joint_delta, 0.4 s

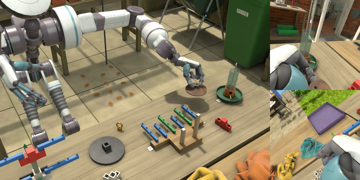R joints 106 48 -34 124 74 -90 121, 670 -97 451, 19 84 -51, 84 -41 -37, 119, tips 21 -14 152, 30 130 154, 6 130 155. L joints -27 72 56 117 33 -56 122, 624 695 125, 69 -14 -71, -20 -98 0, 11, tips 21 -37 152, 24 -82 154, 9 -54 81. Torso joints 351. Camera 1573 -246 1079, -68 40 -61, 51 86 0

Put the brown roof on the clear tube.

L540528584475579393448489t504479494i503521493m500499498
